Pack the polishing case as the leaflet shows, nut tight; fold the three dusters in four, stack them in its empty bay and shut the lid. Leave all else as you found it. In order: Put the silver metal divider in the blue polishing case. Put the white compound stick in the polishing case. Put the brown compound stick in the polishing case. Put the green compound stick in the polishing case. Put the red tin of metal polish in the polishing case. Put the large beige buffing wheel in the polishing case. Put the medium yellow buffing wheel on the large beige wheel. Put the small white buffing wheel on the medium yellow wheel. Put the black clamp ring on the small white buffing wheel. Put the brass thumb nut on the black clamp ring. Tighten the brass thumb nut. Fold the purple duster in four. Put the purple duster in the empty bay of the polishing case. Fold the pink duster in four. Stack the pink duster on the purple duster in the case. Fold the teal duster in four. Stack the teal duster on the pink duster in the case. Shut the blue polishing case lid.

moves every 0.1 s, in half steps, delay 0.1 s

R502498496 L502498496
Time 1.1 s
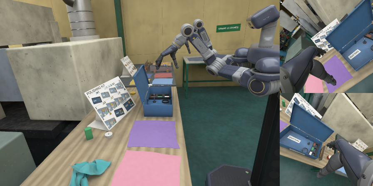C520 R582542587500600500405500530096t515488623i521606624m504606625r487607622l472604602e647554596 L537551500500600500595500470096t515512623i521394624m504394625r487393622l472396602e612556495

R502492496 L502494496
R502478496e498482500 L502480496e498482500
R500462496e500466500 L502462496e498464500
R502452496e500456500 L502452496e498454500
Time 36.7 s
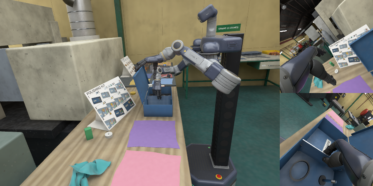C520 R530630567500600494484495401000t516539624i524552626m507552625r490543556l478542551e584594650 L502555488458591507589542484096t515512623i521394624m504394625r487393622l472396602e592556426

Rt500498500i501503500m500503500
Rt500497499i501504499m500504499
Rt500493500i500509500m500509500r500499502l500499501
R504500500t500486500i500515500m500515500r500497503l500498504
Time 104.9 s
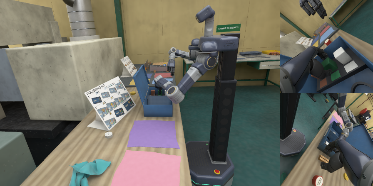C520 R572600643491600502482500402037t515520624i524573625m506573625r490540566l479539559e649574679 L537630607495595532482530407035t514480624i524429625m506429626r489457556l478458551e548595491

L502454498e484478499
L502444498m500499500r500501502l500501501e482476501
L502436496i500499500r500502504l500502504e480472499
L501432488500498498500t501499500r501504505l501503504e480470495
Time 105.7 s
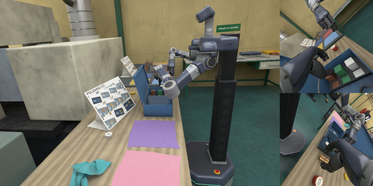C520 R572600643491600502482500402037t515520624i524573625m506573625r490540566l479539559e649574679 L536607603496595532483531406036t515479624i524428625m506428626r490460562l478461556e542585488

L497480426498496498500r500500502
L497482424498496496500r500500502l500500502e532496440
L497482424498494496500r500500502e534494442
L495484422498494496500e540498444
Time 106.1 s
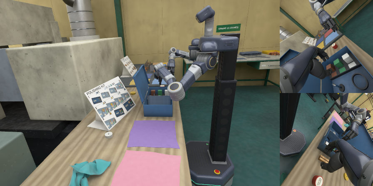C520 R572600643491600502482500402037t515520624i524573625m506573625r490540566l479539559e649574679 L535602587497595530487530405036t515479624i524428625m506428626r490460565l478461558e548584476

L495484422498496496500e541498449
L495484422496496498500
L497484422496494498500
L497482424498494496500
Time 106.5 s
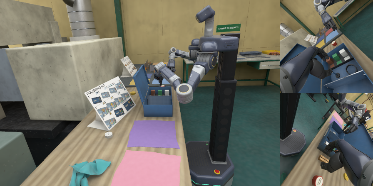C520 R572600643491600502482500402037t515520624i524573625m506573625r490540566l479539559e649574679 L534599570498596529492529405036t515479624i524428625m506428626r490460566l478461559e557584464

L495482424498496496500
L495484424496496496500e542492465
L495484424496494496500e544488465
L493484421498494498500e546490469
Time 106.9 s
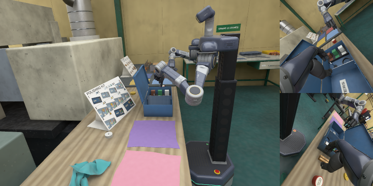C520 R572600643491600502482500402037t515520624i524573625m506573625r490540566l479539559e649574679 L533595554499596528497528404036t515479624i524428625m506428626r490460566l478461559e568584455

L493484421498494498500e542492475
L491486423496496498500e535490478
L489486425496496498500e531488482
L489486425496494500500e531488482
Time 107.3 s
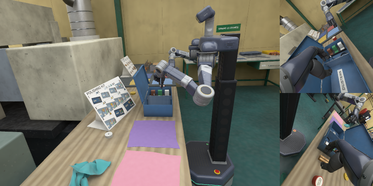C520 R572600643491600502482500402037t515520624i524573625m506573625r490540566l479539559e649574679 L531592536499597526501526403036t515479624i524428625m506428626r490460566l478461559e578582449

L489486423496494500500e529488484
L489486423496494500500e525486486
L489486425496496500500e523484485
L489486425496496500500e519484487
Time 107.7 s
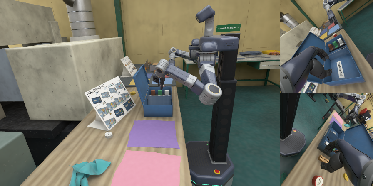C520 R572600643491600502482500402037t515520624i524573625m506573625r490540566l479539559e649574679 L528589520498597524506524403036t515479624i524428625m506428626r490460566l478461559e585580446

L487486423496494498500e517484489
L489486423498494498500e515482489
L489486425498494500500e513480489
L489486425496494500500e509480491
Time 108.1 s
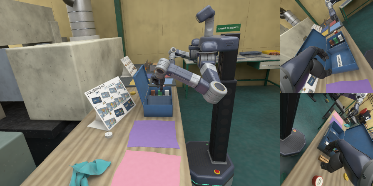C520 R572600643491600502482500402037t515520624i524573625m506573625r490540566l479539559e649574679 L525586503498598522510522403036t515479624i524428625m506428626r490460566l478461559e589576443

L489486425496496500500e505478492
L489488429496496500500e503478492
L490488435496496500500e501478492
L492488443496496500500
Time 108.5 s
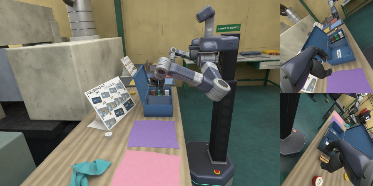C520 R572600643491600502482500402037t515520624i524573625m506573625r490540566l479539559e649574679 L522583487498598520514520403036t515479624i524428625m506428626r490460566l478461559e591572441

L493490453498496500500
L496492464498496500500
L498494472
hold
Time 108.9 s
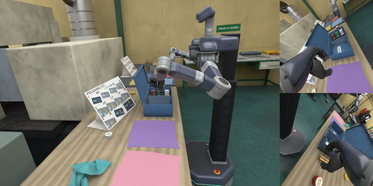C520 R572600643491600502482500402037t515520624i524573625m506573625r490540566l479539559e649574679 L520581476497598519517519403036t515479624i524428625m506428626r490460566l478461559e590569440

L500498496
hold
hold
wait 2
L502500502
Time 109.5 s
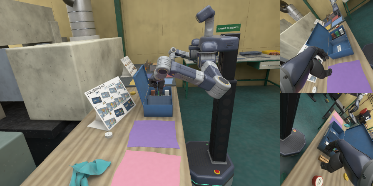C520 R572600643491600502482500402037t515520624i524573625m506573625r490540566l479539559e649574679 L520581474497598518517518403036t515479624i524428625m506428626r490460566l478461559e590568440

hold
L504500502
hold
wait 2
R500500504500504500500t500491500i500509500m500509500
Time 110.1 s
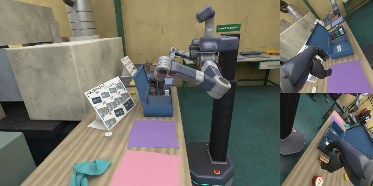C520 R572600643491600502482500402037t515520624i524573625m506573625r490540566l479539559e649574679 L520581474497598518517518403036t515479624i524428625m506428626r490460566l478461559e590568440

R495502508500510500500t500483500i500518500m500518500
R491504509498514498500t500484500
R491506511498516498500
R487508515498520498500
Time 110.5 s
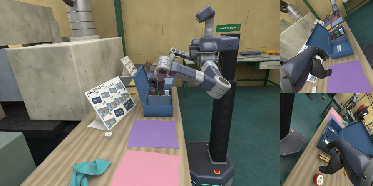C520 R571601644493600502474500403069t515505624i524589626m506589625r490540566l479539559e649574679 L520581474497598518517518403036t515479624i524428625m506428626r490460566l478461559e590568440

R485508519498524498500
R483508519498528498500
R483508521498530498500e508500497
R483508521498530498500e508498497
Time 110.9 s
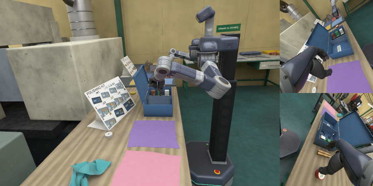C520 R567603648495600502456499410073t515503624i524591625m506591625r490540566l479539559e650575678 L520581474497598518517518403036t515479624i524428625m506428626r490460566l478461559e590568440

R482508523500530498500e506502496
R481510521498530498500e502504498
R481510521498530498500e502502498
R481508523498528498500e500500500
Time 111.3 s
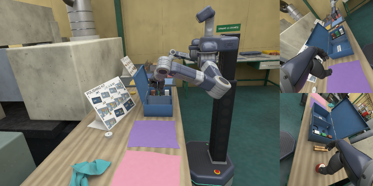C520 R563605653498600501437499423073t515503624i524591625m506591625r490540566l479539559e651576678 L520581474497598518517518403036t515479624i524428625m506428626r490460566l478461559e590569440

R481508523498528498500
R483512521498530498500
R483516519500530500500
R483520517500530500500
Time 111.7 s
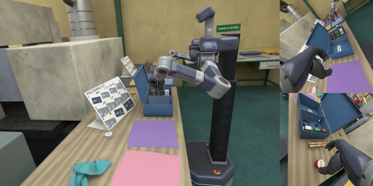C520 R558608658500600500421500439073t515503624i524591625m506591625r490540566l479539559e651576677 L520581474497598518517518403036t515479624i524428625m506428626r490460566l478461559e590568440

R483524515500530500500
R485528515500530500500
R485530515500530500500e505510492
R487530515500528500500
